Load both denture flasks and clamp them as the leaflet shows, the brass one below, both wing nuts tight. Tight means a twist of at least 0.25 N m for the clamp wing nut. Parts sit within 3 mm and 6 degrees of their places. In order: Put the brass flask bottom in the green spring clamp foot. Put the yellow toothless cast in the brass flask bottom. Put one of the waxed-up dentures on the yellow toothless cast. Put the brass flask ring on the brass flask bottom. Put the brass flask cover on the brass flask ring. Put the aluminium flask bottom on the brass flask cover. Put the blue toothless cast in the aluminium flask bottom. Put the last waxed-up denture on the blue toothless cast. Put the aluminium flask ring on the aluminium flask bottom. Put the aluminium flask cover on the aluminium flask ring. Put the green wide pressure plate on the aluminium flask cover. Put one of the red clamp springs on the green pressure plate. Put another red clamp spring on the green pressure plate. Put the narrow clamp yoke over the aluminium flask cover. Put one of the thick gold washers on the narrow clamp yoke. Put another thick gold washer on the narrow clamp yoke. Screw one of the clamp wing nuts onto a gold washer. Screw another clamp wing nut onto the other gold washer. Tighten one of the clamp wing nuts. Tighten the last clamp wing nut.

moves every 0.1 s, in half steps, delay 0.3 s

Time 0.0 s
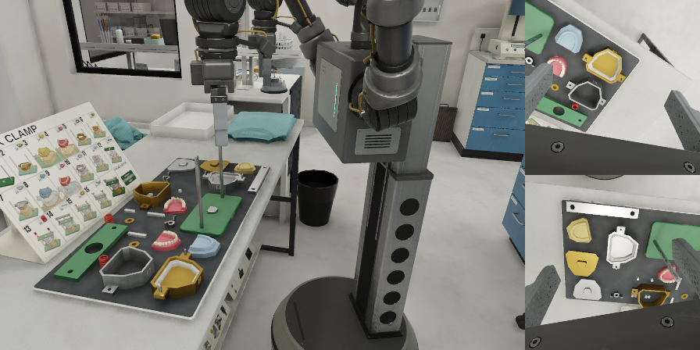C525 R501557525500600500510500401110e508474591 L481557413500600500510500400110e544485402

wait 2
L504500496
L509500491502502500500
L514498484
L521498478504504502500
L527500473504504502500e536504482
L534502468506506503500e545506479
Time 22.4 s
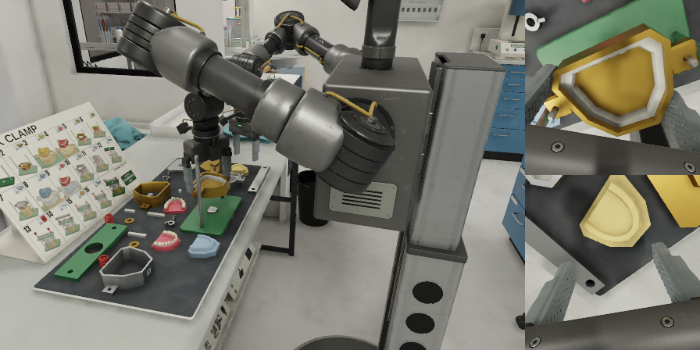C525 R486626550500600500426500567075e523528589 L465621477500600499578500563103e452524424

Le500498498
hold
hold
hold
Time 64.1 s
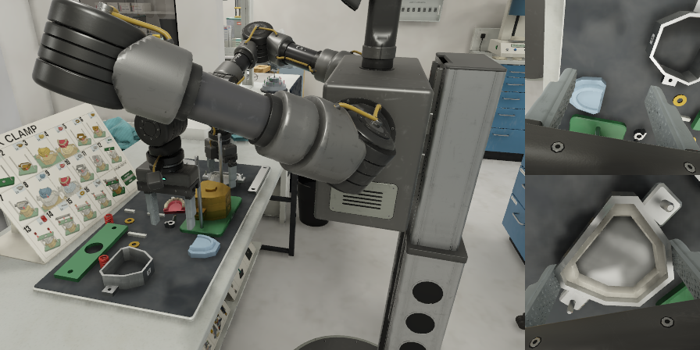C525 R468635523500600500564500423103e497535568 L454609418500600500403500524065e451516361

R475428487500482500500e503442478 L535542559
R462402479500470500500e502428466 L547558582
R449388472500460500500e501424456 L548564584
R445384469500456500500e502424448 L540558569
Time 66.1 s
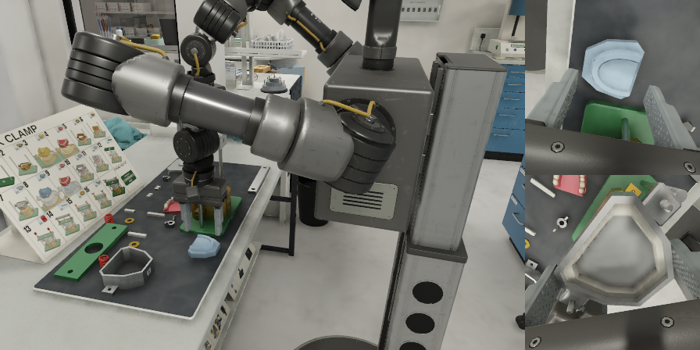C525 R464590477500600500579500562103e497498527 L465626438500600500403500524065e443527389

R502556500e476538497
R502528500e488520499
R502510500e496508500
hold
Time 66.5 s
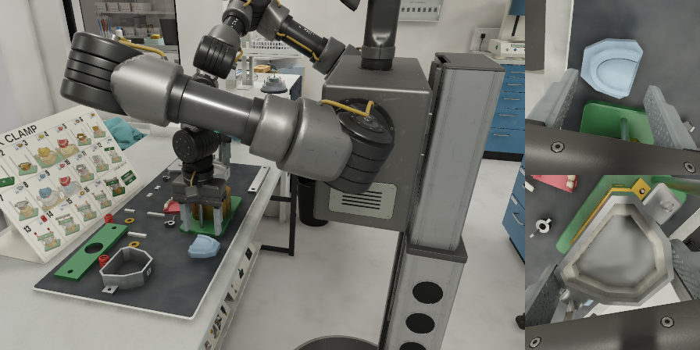C525 R465609476500600500577500564103e489509526 L465626438500600500403500524065e443527389

hold
hold
R500502500 L502512500
R500510500 L502524500
R500516500 L502530500
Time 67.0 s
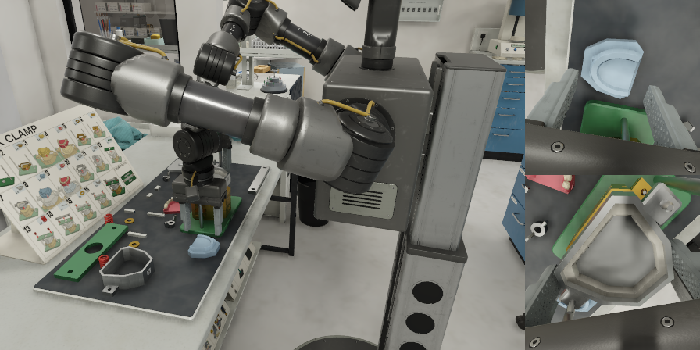C525 R465610476500600500577500563103e489510526 L465626438500600500403500524065e443527389

R500516500 L500530500
R500514500 L500528500
R500512500 L500522500
L502514500
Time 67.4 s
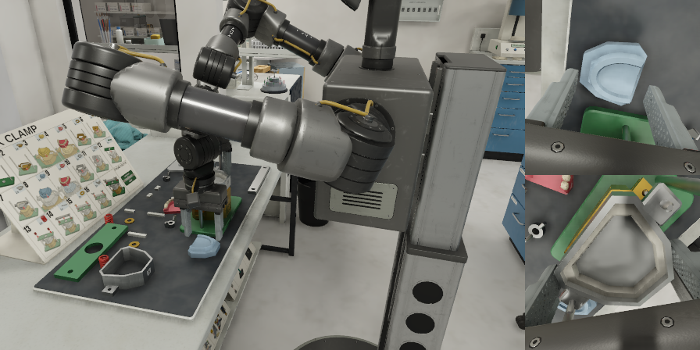C525 R465613476500600500577500563103e488513526 L465631438500600500403500524065e442531391

L502508500
R502498500
hold
hold
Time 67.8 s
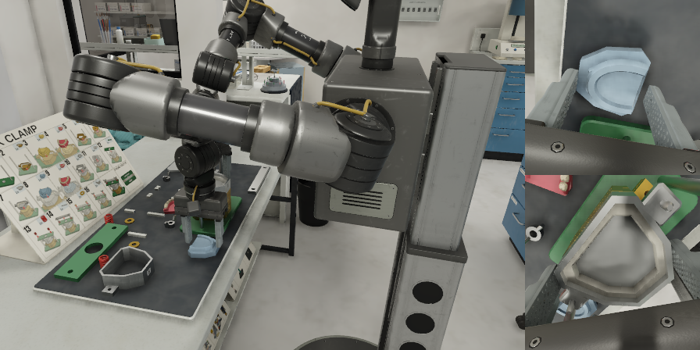C525 R465615476500600500577500563103e487514525 L465634438500600500403500524065e441535391

hold
R500500500500500500510 L500500500500500500460
L500500500500500500460
L500500500500500500460
hold
L500500500500500500460
L500500500500500500490
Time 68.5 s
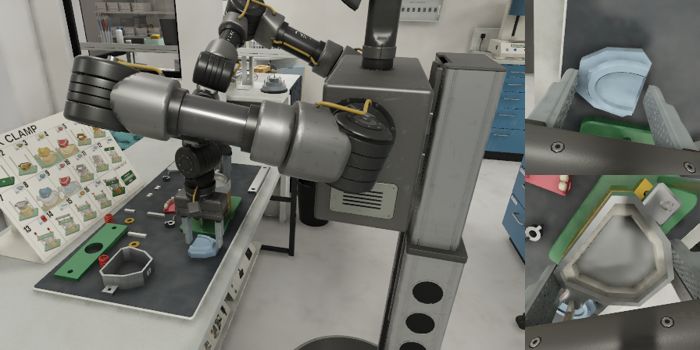C525 R465615476500600500577500563103e487514525 L465635438500600500403500524051e441535391

R500484500 L500484500500500500490
R500460500 L500458500500500500490
R500426500e530448504 L500424500
R502398500e542430505 L502394500e529410477
R502380504500498500500e551424508 L502376500e540396470
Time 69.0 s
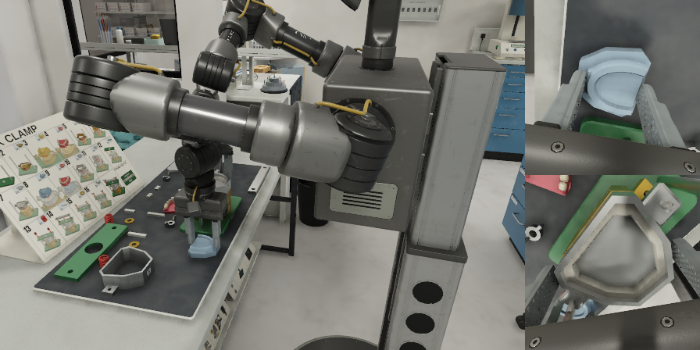C525 R465613476500600500577500563110e488512526 L465633438501600500403501524051e442532391

R501376512500494500500e557426511 L502368500
R495400540500482500500e554440524 L502370500500500500500
R487438577500464500500e545460546 L502370504
R479482606500452498500e533484562 L510376517
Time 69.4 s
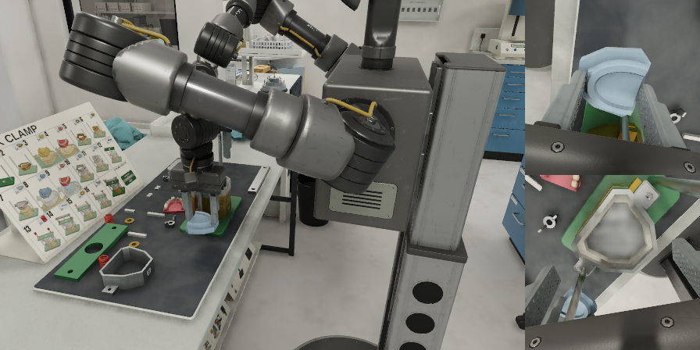C525 R465593477500600500577500564110e498497527 L465612438500600500403500524051e449513385

R478518616500446498500e520504567 L522388537
R478538618500446500500e512514566 L532414566
R480546618500446500500e511520564 L539450595
R478548616500446500500e507526563 L525478614
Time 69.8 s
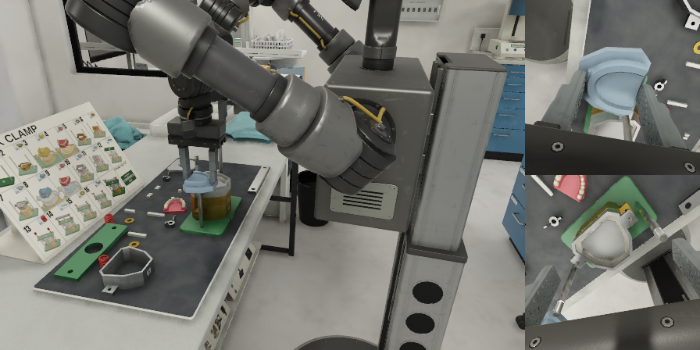C525 R462582492500600500558500581110e505493538 L467586440500600501403500524051e459497381

R478548616500446502500e502542571 L496492622
R479550612500446502500e499556576 L472514616
R479560608502448500500e495572576 L462548598
R484564587502460500500e491566557 L466582568
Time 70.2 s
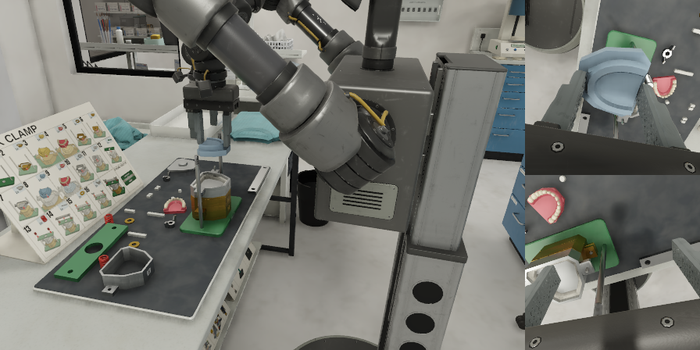C525 R458591516500600499524500597110e506498552 L473577459500600500403500524051e464492401

R490562551502476500500e490554537 L478610536
R495546522502488500500e489542523 L491612511
R500526504e492530515 L498594500
R500508498e497516510 L498560496
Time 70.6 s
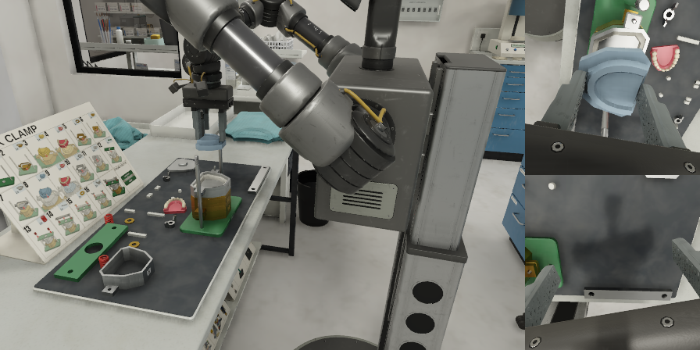C525 R454603536500600499493501600110e505511564 L466588477500600499403501524051e461502417

Re500506504 L500532498
R500500500 L502512500
hold
L500500498
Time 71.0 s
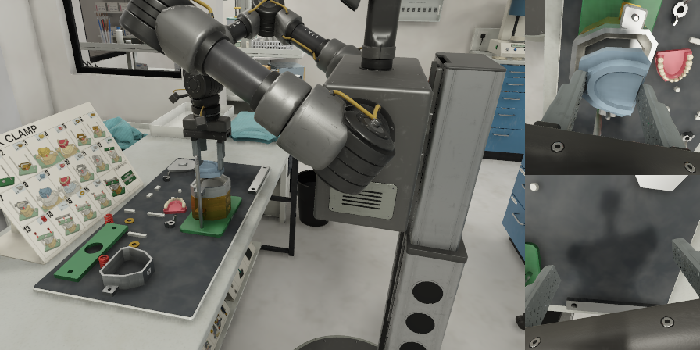C525 R454608537500600500490500599110e504516566 L466604477500600500403500524051e457510420

hold
hold
L500504500
L500510500
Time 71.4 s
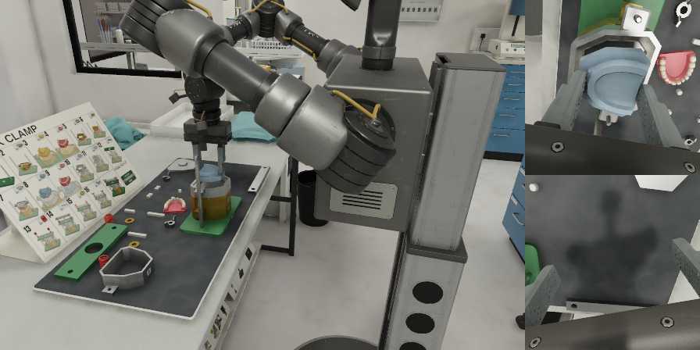C525 R454608537500600500490500599110e504516566 L466605477500600500403500524051e457511420

L500516500
L500520500
L500522500
L502520500
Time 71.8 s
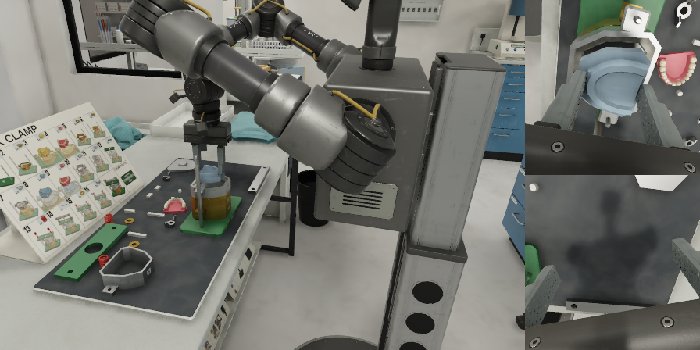C525 R454608537500600500490500599110e504516566 L466606477500600500403500524051e456512421

L500516500
L500512498
hold
hold
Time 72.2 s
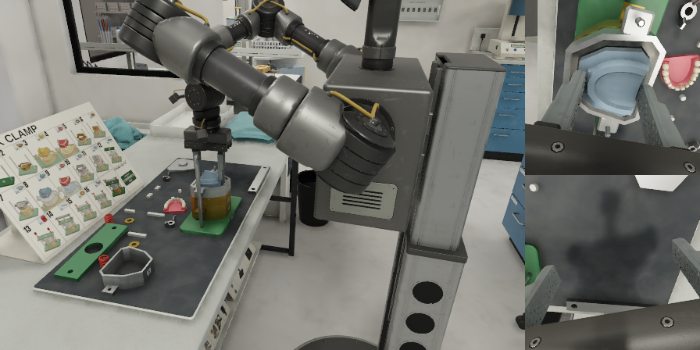C525 R454608537500600500490500599110e504516566 L466611478500600500403500524051e455515422

L500500500
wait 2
R500500500500500500460 L500500500500500500510
R500500500500500500460 L500500500500500500506
R500500500500500500460
hold
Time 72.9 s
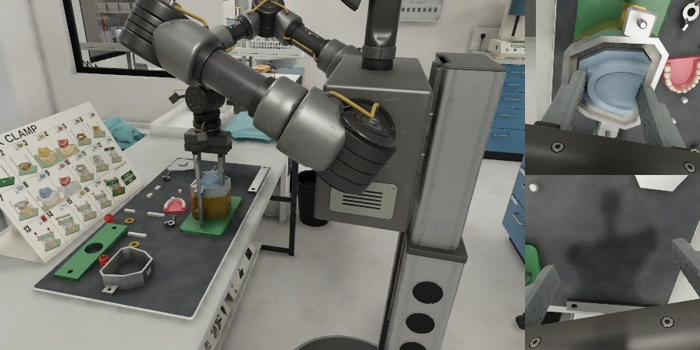C525 R454608537500600500490500599110e504516566 L466612477500600500403500524051e455515422

hold
hold
R498502486 L500484496
R489510458 L499458490
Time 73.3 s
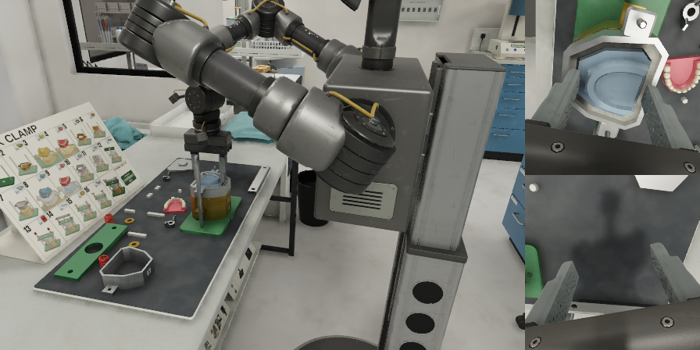C525 R454609537500600500490500599068e504516566 L466612477500600500403500524061e455515422

R479520425 L492444463
R470528396 L480450417e494458413
R464532377 L470470382e484470383
R461534369 L464490365e481486371
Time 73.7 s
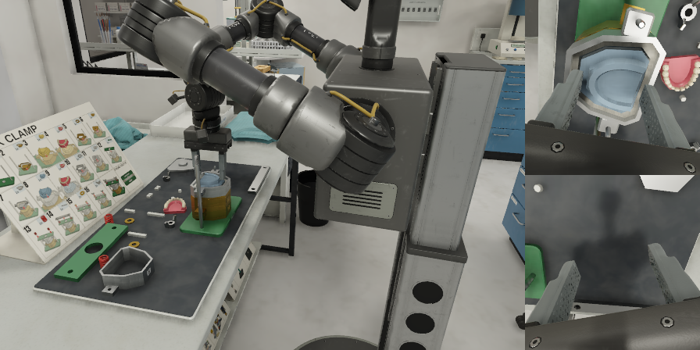C525 R452610532500600500490500599068e499517561 L466607476500600500403500524057e455511418

R461536371 L457504368e483502371
R462538375 L445510373e489510374
R468536392 L431510383e494516380
R476534417 L420510390e500518393
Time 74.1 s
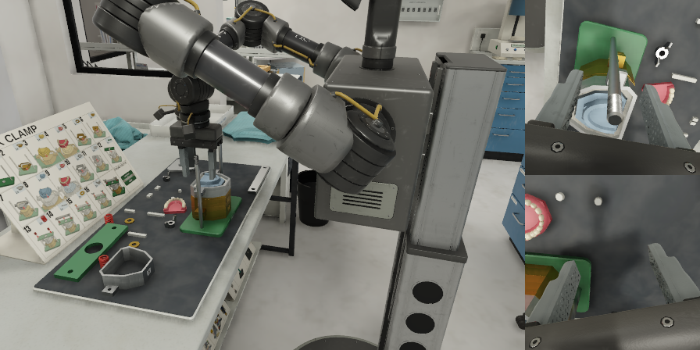C525 R445616508501600501490500599068e487523542 L459602453500600501403500524057e452507393

R484528448 L411512397e503522406
R493520477 L407520402e503526420
R498510496 L413542415
L429576433
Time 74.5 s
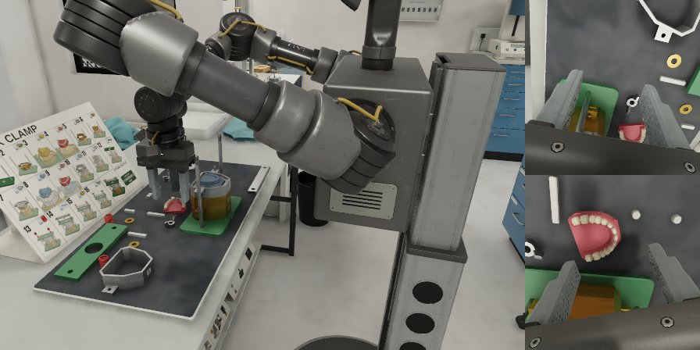C525 R439624488501600501490500599068e481530526 L445604430501600501403500524057e452511371

L453594456
L476590479e475568493
L495562495e480556496
L502532502
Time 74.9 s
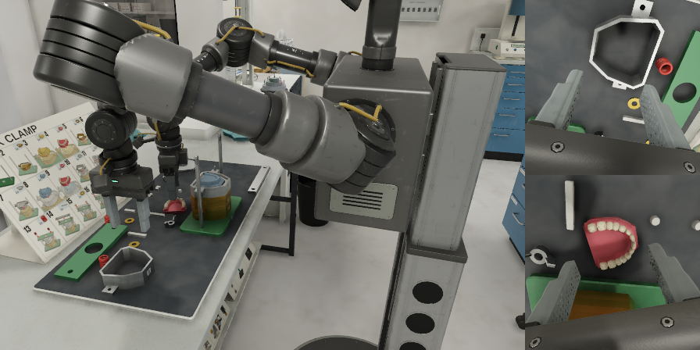C525 R439625486500600500490500599068e480531525 L429614414501600500403501524057e449521361

L502512502
hold
hold
hold
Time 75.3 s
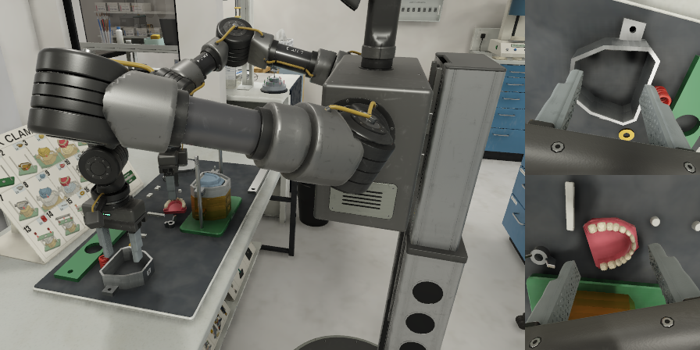C525 R439626486500600500490500599068e480531525 L428625413500600500403500524057e447529361

R500524500
R500546502
R502558502
R500552500
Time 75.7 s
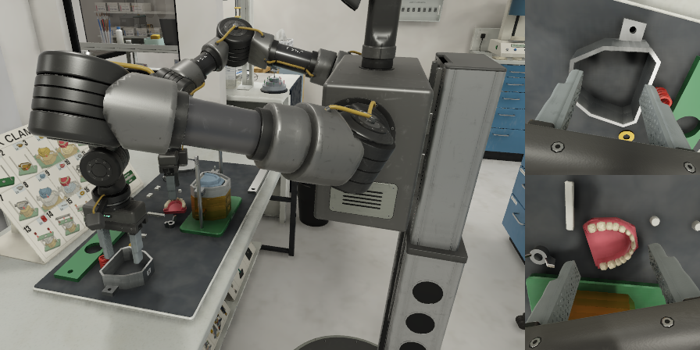C525 R439627486500600500490500599068e480531525 L428626413500600500403500524057e446529361

R500536500
R500520500
hold
hold
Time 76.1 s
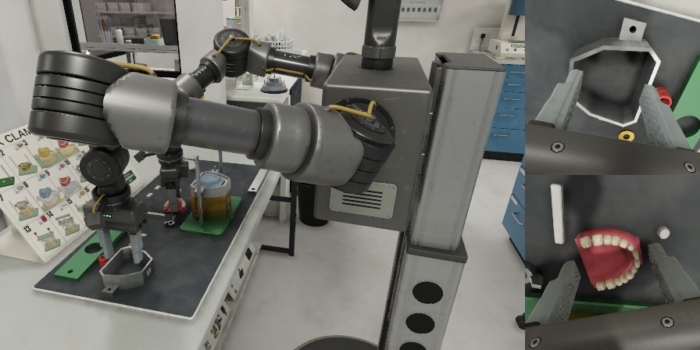C525 R438637487501600500490500599068e479539524 L428626413500600500403500524057e446529361

R500500500
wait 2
R502500500500500500460
R502500500500500500460
R500500500500500500460
R500500500500500500460
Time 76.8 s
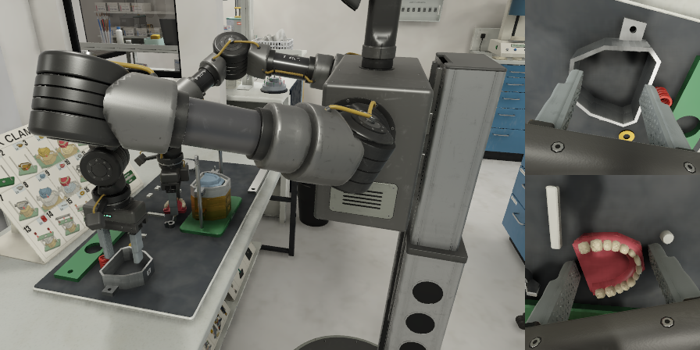C525 R439638487500600500490500599068e478540525 L428626413500600500403500524057e446529361

R500500500500500500490
R500498500500500500490
R500484500500506500490
R500458500500520502500
R502432498500540500500
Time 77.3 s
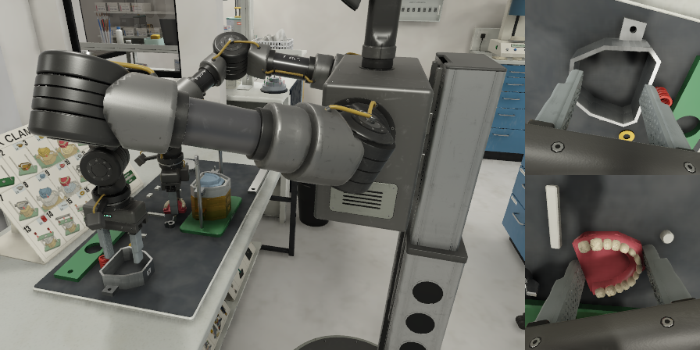C525 R439638487500600500490500599057e478540525 L428626413500600500403500524057e446529361

R502414498500560500500
R502408498500572500500e513450506
R502406498500578500500e516448504
R506414497500580498500e518444498
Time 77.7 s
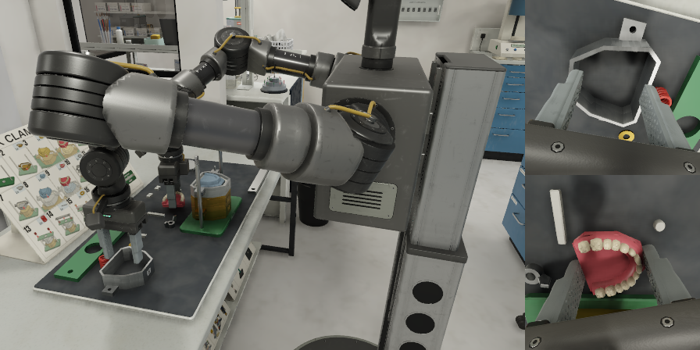C525 R439629486500600500509500600057e480533526 L428626413500600500403500524057e446529361

R515424494500580498500e521442496
R527440489500580500500e520446500
R540456487500580500500e521454509
R554474482500578500500e516472516
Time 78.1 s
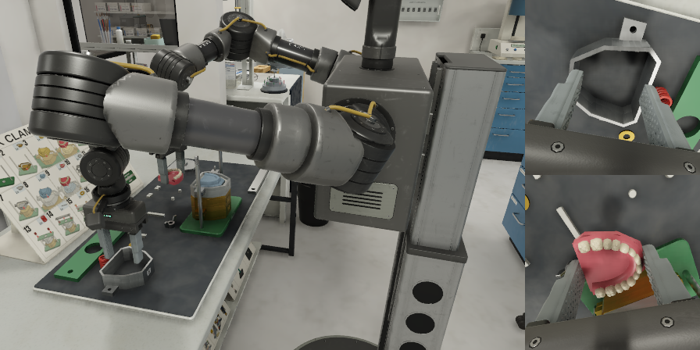C525 R440611486500600500559500581057e483522527 L428626413500600500403500524057e446529361

R567486480500580498500e514480518
R575496477498580498500e510484517
R577500475498580498500e506492517
R571506478500572500500
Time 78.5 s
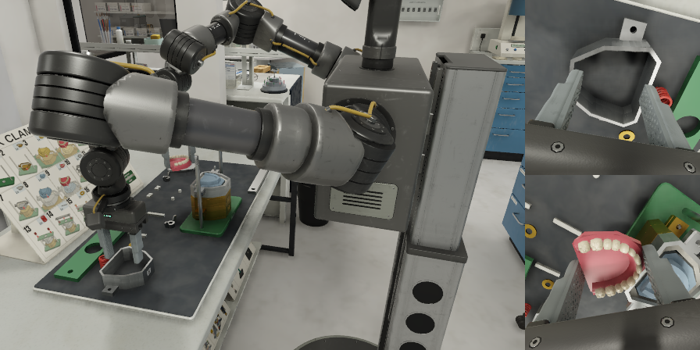C525 R448603483499600500592501539057e487515529 L428626413500600500403500524057e447529361

R554514482500558500500
R533516490500536498500
R515512494498516498500
R506508499
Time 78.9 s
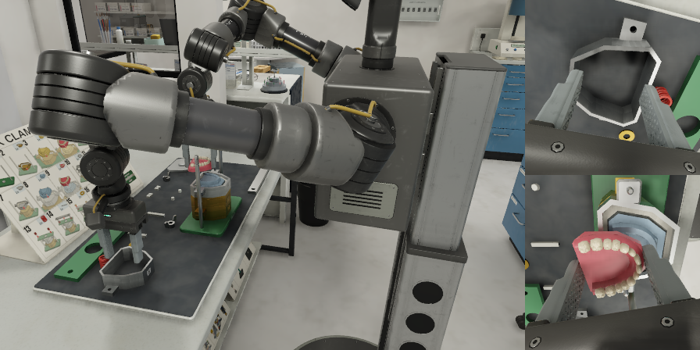C525 R463603478499600500599501488057e487515532 L428625413500600500403500524057e446529361

R502504500
hold
hold
hold
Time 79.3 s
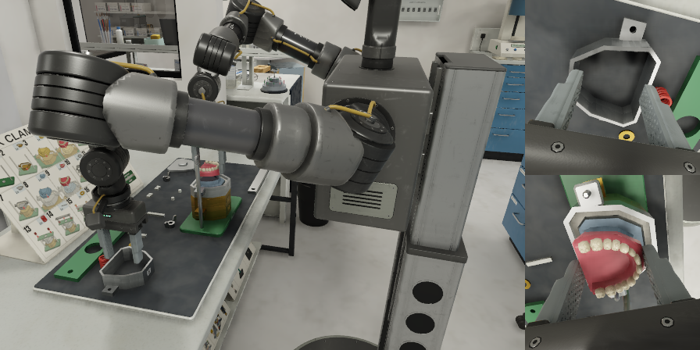C525 R466606477500600500597500477057e487517532 L428626413500600500403500524057e446529361

hold
R498500500
hold
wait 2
R502506498 L502504500500500500540
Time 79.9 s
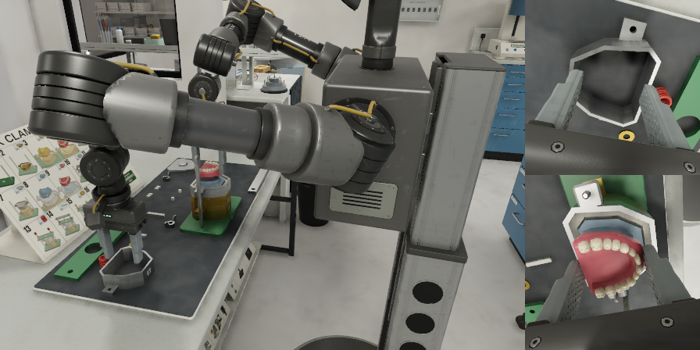C525 R465606477500600500597500477057e487517532 L428626413500600500403500524057e446529361

R502514498 L502508500500500500540
R502520498 L502516500500500500540
R500520500 L500522500500500500539
R500520500 L500526500
R500516500 L500524500
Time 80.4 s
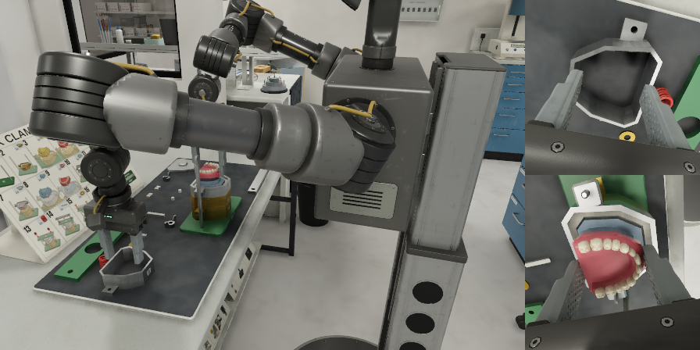C525 R466607477500600500597500477057e486519532 L428627413500600500403500524071e446530361

L500522500
R500500500 L500518500
L500514500
L500510500
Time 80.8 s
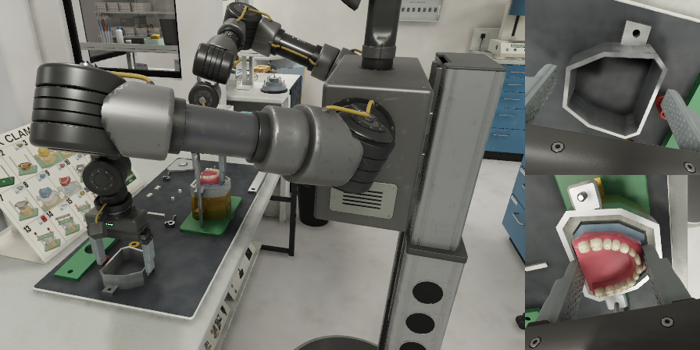C525 R466611477500600500597500477057e485521532 L428632413500600500403500524102e445534362

hold
hold
hold
R500500500500500500513 L500500500500500500460
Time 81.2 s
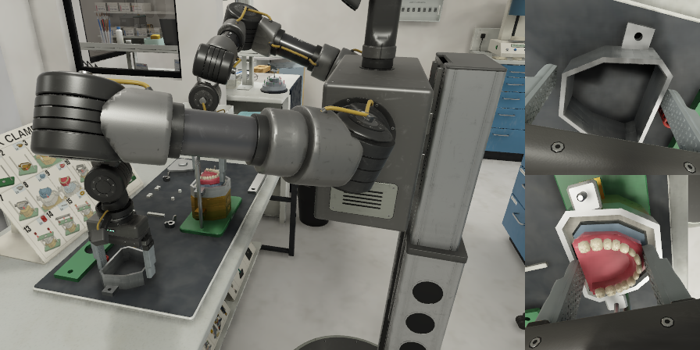C525 R466611477500600500597500477057e485521532 L428634413500600500403500524102e445535362

L500500500500500500460
L500500500500500500460
L500498500500500500460
L500498500500500500490
L500498502500500500490
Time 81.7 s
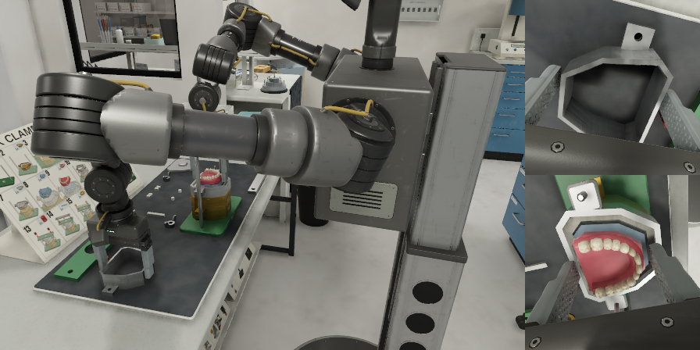C525 R466611477500600500597500477070e485521532 L428634413500600500403500524088e445535362

R500484502 L504484504500500500490
R498458504e516462498 L509460513
R481442522e530438504 L517428526
R455444553e532446518 L527400541
R430466580e523474531 L532386552
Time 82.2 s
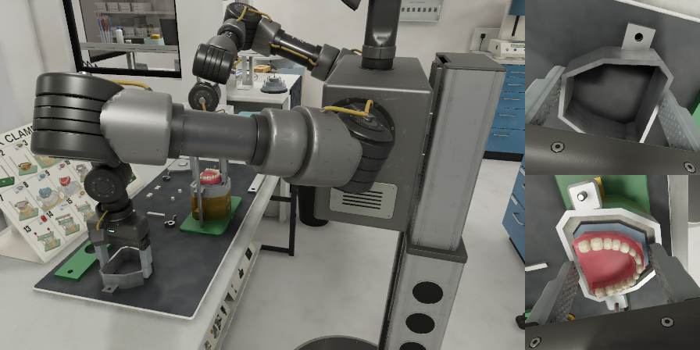C525 R465609477500600500597500477070e486518532 L428633413500600500403500524088e445533362

R416496595 L533382558
R412518598 L533384558e526420537
R412528598 L536386557e532418540
R412528596 L538384557e543406545
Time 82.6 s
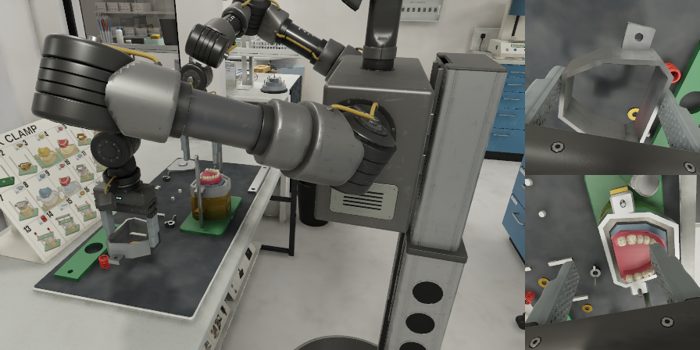C525 R458600486500600500597500477070e491511535 L432616420500600500403500524088e447523365

R414528597 L537384559e549408546
R422530602502500502500 L539388565e548420550
R435534609 L544400574e550428558
R456540618 L552416585e552432571
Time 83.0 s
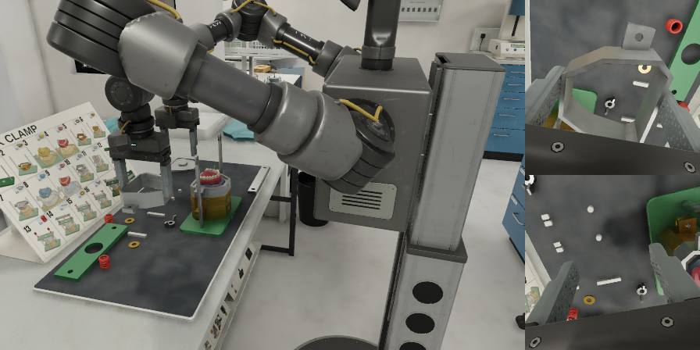C525 R438605508501600499597499477070e488518539 L440590433500600500403500524088e456502376

R482544623e500546550 L561438598e545448582
R508550624e512548570 L568468607e530474590
R524554622e520548583 L569494613e517494595
R528550606 L561530602e503514593
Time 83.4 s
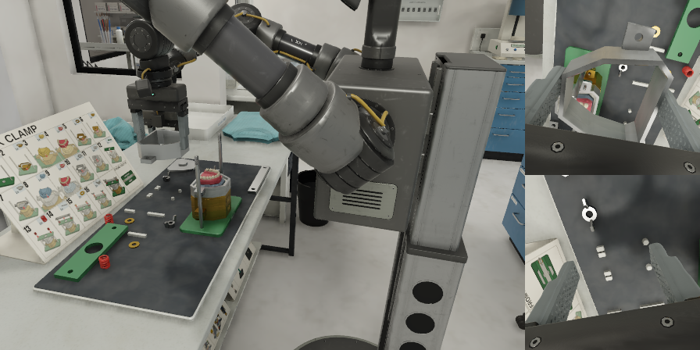C525 R427611526500600499597499477070e486523541 L448573445500600500403500524088e464491385

R523544579 L550568584
R515534546 L534600554502498500500
R506520519 L517620526
R500508502 L505614505
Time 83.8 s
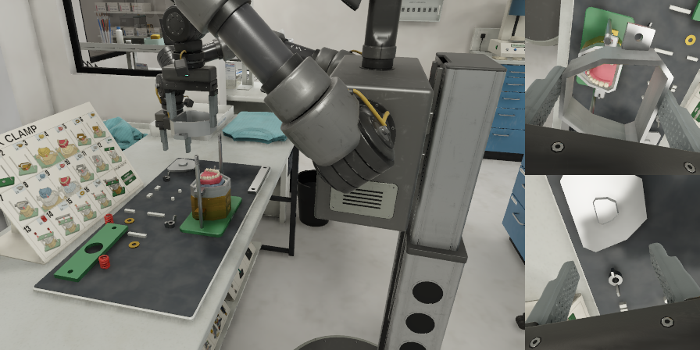C525 R430622552500600499597500477070e491534558 L462573469500600499403500524088e467491408

L500596498
R500500498 L500562498
L500532498
L500512498
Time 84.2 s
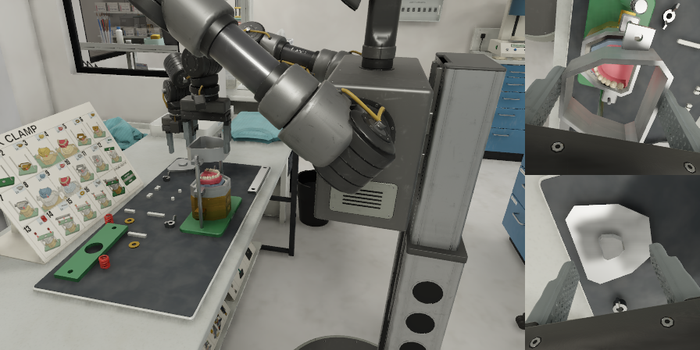C525 R431625556500600500597500477070e491535559 L466595474500600500403500523088e459504416

L500502498
hold
hold
hold
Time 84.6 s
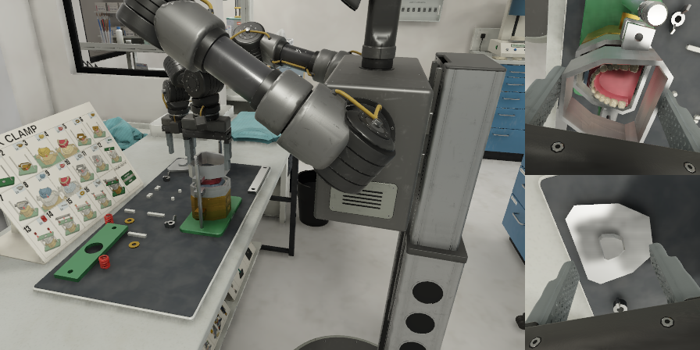C525 R432626556500600500597500477070e491535559 L466601474500600500403500523088e457507417

R500502500500500500471 L500502500
R500508500 L500508500
R500518500 L500514500
R500524500 L500518500
R500528500 L502520500
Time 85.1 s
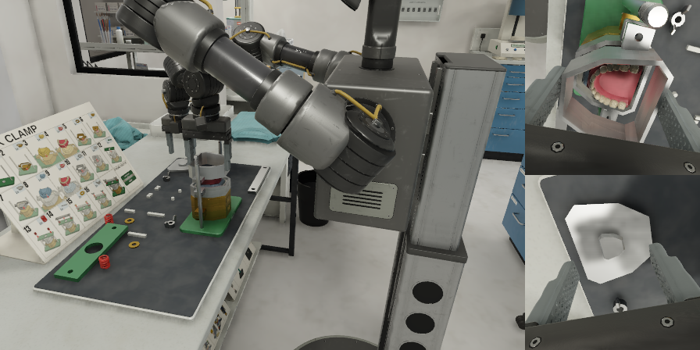C525 R431626556500600500597500477068e491536559 L466602474500600500403500523088e457508417

R500528500 L502520500
R500524500 L500516500
R500520500 L500512500
R500516500e498518502
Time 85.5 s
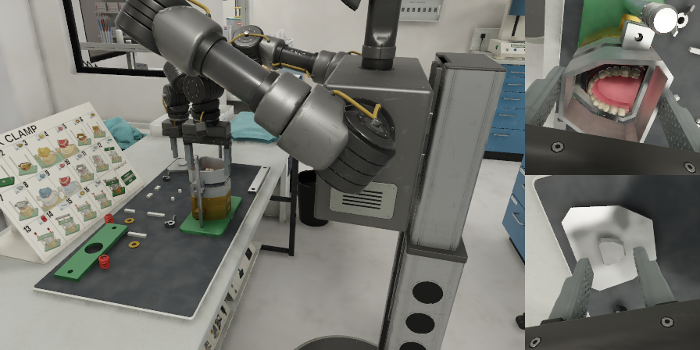C525 R431631556500600500597500477041e490539559 L466606474500600500403500523088e456510418

R500512500e500518504 L500500498
Re500510502
hold
hold
